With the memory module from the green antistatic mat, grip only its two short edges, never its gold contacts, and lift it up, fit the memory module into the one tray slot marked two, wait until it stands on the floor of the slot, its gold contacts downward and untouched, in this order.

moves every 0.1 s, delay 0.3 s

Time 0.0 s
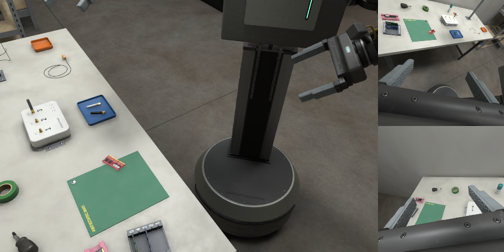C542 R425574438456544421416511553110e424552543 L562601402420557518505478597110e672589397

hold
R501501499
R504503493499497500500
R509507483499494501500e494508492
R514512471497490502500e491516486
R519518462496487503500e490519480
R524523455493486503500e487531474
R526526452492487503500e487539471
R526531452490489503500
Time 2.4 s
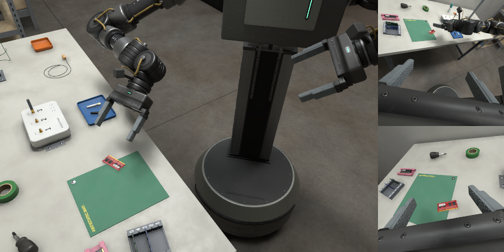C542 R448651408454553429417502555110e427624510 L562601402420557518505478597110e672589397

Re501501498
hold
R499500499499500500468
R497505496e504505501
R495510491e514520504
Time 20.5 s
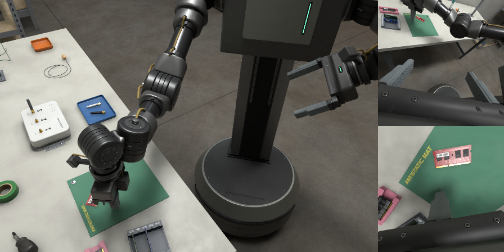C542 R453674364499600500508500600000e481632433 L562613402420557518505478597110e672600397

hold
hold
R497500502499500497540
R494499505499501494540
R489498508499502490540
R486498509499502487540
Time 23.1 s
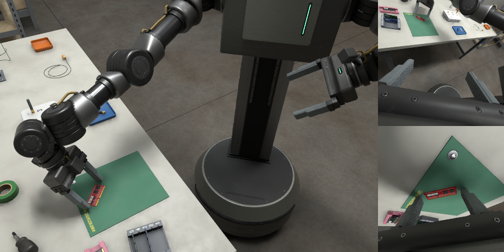C542 R437675375549587492516500599079e460614435 L562613402420557518505478597110e672601397

R499503500
R499502500
R500501500
hold
hold
R501501500500500500497
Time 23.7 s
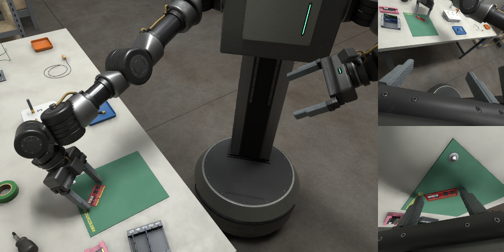C542 R436676375549587492516500599076e459614436 L562613402420557518505478597110e672601397

hold
hold
R500501500500500500497
hold
R500501500500500500497
hold
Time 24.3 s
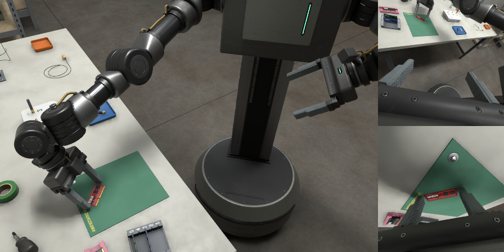C542 R437676375549587492516500599070e460614435 L562613402420557518505478597110e672601397

R500501500500500500497
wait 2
R500500500
R500495499
R500489498
R499485498
R499486499
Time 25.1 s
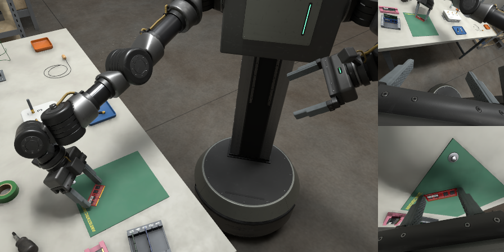C542 R437676375549587492516500599067e459614435 L562613402420557518505478597110e672601397

R499491499
hold
hold
hold
R500498499501499503500
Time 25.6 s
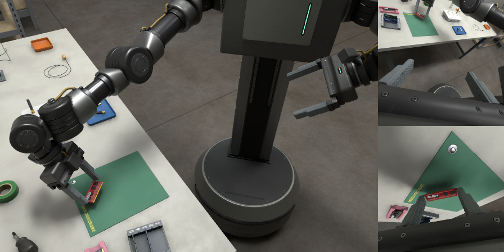C542 R436670374549587492516500599067e460612435 L562613402420557518505478597110e672601397

R501496498501498507500
R502494495501496512500
R503493494501495515500
R505492492502494518500
R507492490502494519500
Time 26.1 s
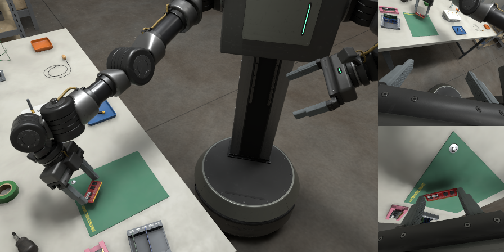C542 R436669373544589493514500599067e461612434 L562613402420557518505478597110e672601397

R511492487502494520500
R514493485501494520500
R520495483500493520500
R522496482500493520500
R523496482499493520500
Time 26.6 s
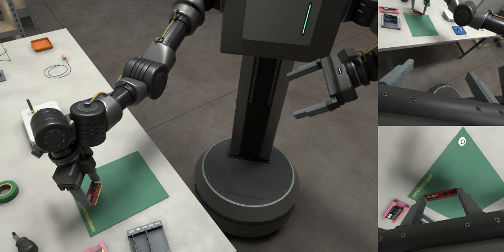C542 R439665368515599499505500600067e470621432 L562613402420557518505478597110e672601397

R524495482499494520500
R525495483498494520500
R525494483498494520500
R526494484498494520500
R526494484497494520500
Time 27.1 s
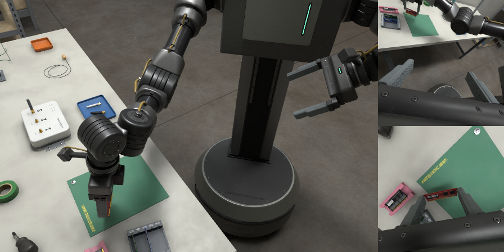C542 R450663360482598498493500600067e479627431 L562613402420557518505478597110e672601397

R528494484497494520500
R529496484496493520500
R531496483496493519500e520496493
R532497483496493519500e523495492
R530496483495494519500
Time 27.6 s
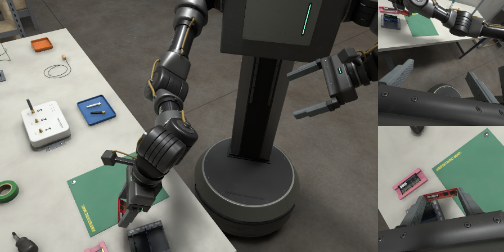C542 R463660352450586491483500599067e484629430 L562613402420557518505478597110e672601397

R528497485495494519500
R521497488495494517500
R515498490495495515500
R511502493496496512500
R508506495497497510500
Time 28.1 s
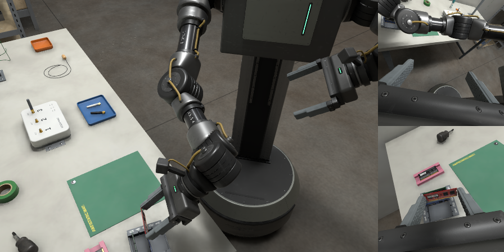C542 R477659344427565479472500596067e494627427 L562613402420557518505478597110e672601397

R505510498498497506500
R501512499499498504500
hold
R499503500
hold
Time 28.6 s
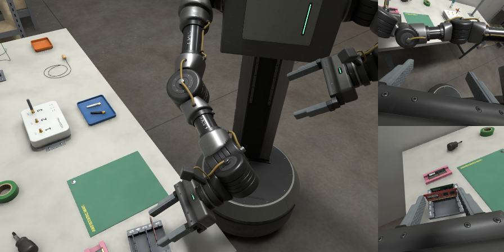C542 R482661341419551471467500594067e500628426 L562613402420557518505478597110e672601397

hold
R501501501
R501503501
R501505502499499501500
R501506501
R500506501
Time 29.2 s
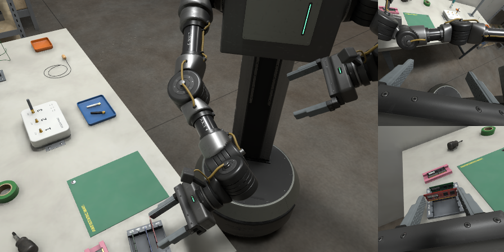C542 R482663341418550471466500594067e501629427 L562613402420557518505478597110e672601397

R500506500
R500506500
R501506500
R500505500
R500504500
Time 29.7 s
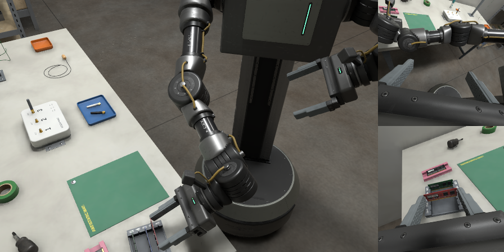C542 R482666341418549470466500594067e501631427 L562613402420557518505478597110e672601397

R500504500
R500503500
R500503501
R500503500
R500504500
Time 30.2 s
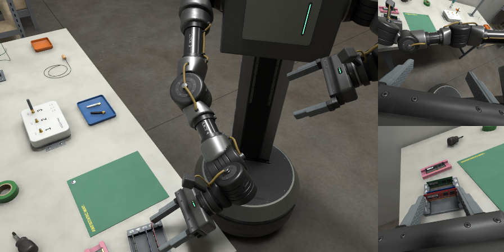C542 R482668341418549470466500594067e502632428 L562613402420557518505478597110e672601397

R500505500
R500505501
R500504501
R500503500
R500503500
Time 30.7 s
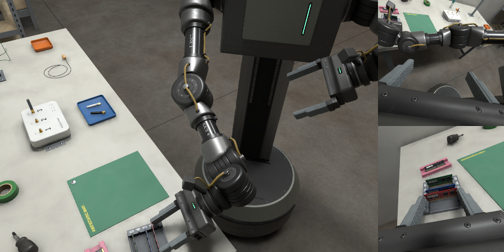C542 R482670341418549470466500594067e503633428 L562613402420557518505478597110e672601397

R500502500
R500502500
hold
R500500500
hold
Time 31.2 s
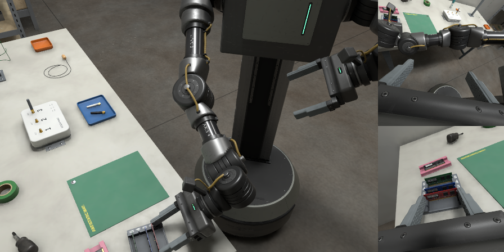C542 R482671341418549470466500594067e504633428 L562613402420557518505478597110e672601397

hold
hold
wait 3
R500500500500500500504
hold
hold
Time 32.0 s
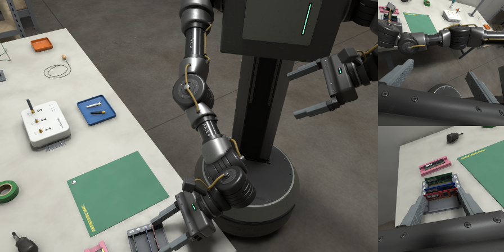C542 R482671341418549470466500594067e504633428 L562613402420557518505478597110e672601397

hold
R500499500
R501493501
R503486501500500499513
R507477503
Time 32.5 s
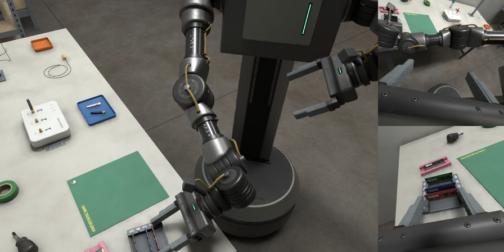C542 R482671341418549470466500594071e504633428 L562613402420557518505478597110e672601397

R511473504
R514473505
R514478506
R512483505
R508489504
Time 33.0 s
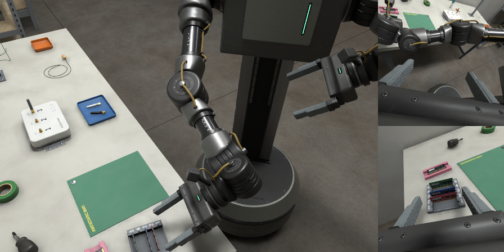C542 R485663342419550470465500594084e500630427 L562613402420557518505478597110e672601397

R504494502
hold
hold
hold
hold
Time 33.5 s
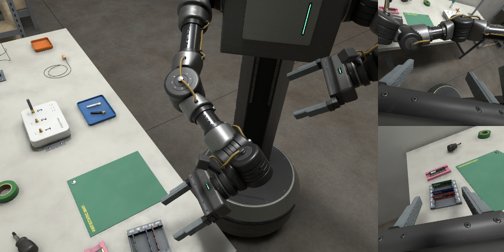C542 R490656344418549470466500594084e498626426 L562613402420557518505478597110e672601397

hold
hold
hold
hold
hold
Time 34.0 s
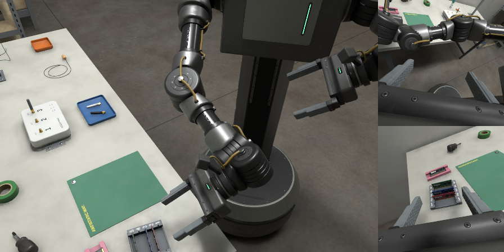C542 R490656344418549470466500594084e498626425 L562613402420557518505478597110e672601397

hold
hold
hold
hold
hold
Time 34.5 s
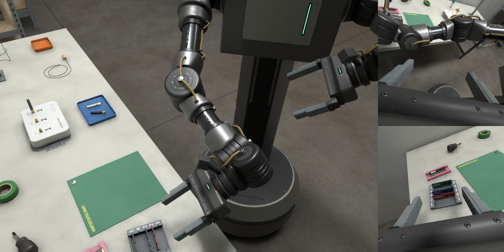C542 R490657344418549470466500594084e498626425 L562613402420557518505478597110e672601397

hold
hold
hold
hold
hold
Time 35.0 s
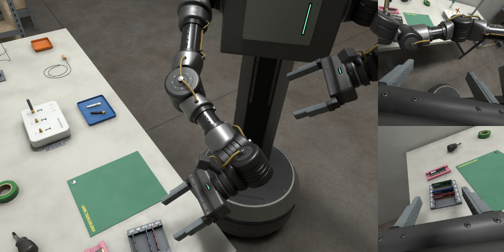C542 R490657344418549470466500594084e498626425 L562613402420557518505478597110e672601397

done
